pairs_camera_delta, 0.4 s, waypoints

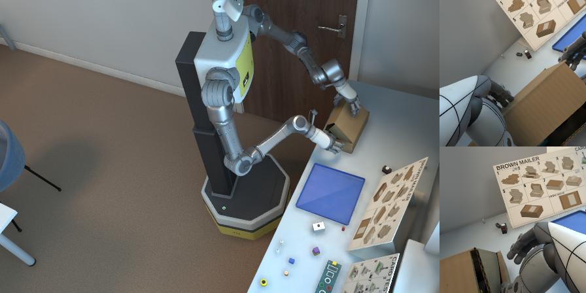R 570 -27 2083, 74 8 67, 45 69 -58, 39, tips 14 23 133, 25 79 135, 7 79 135, -12 79 131. L 612 -187 2120, 7 54 84, -79 -48 38, 86, tips 11 -4 135, 25 -107 135, 6 -106 135, -11 -101 131. Base. Camera 2587, -15 -59 -79

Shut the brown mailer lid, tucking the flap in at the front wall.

R: position x=+1 y=+7 z=+11 rotation rx=-1.4 ry=-0.3 rz=+0.4 grip=+16 thumb thumb_x=-3 thumb_y=-17 thumb_z=+2 index index_x=+0 index_y=+0 index_z=+0 middle middle_x=+0 middle_y=+0 middle_z=+0 ring ring_x=+0 ring_y=+0 ring_z=+0 | L: position x=+0 y=+0 z=-3 rotation rx=+7.0 ry=-7.9 rz=+4.7 grip=-14 thumb thumb_x=-1 thumb_y=-3 thumb_z=+0 index index_x=+0 index_y=+6 index_z=+1 middle middle_x=+0 middle_y=+3 middle_z=+0 ring ring_x=+0 ring_y=+0 ring_z=+0 | base forward=+0 left=+0 turn_left=+0.0
